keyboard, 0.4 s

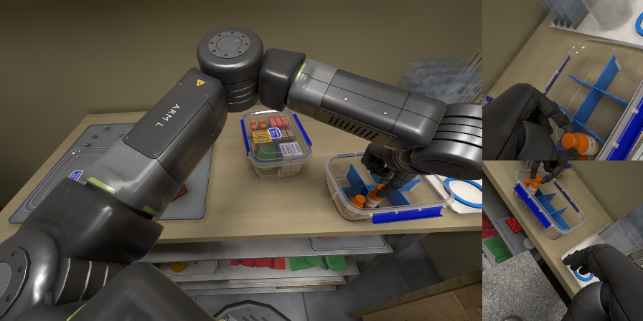R 566 315 56, 0 100 0, -44 0 90, 96, tips 15 -12 123, 21 106 124, 4 106 125, -13 107 122, -28 104 102. L 290 368 260, -4 100 -4, -35 -5 -94, 12, tips 14 -22 125, 21 -53 125, 6 -43 74, -10 -40 66, -22 -39 60. Base. Head 34 43. Camera 1336, -3 73 68, 100 5 0

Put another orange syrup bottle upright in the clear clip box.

L> a1 f33 w1 x12
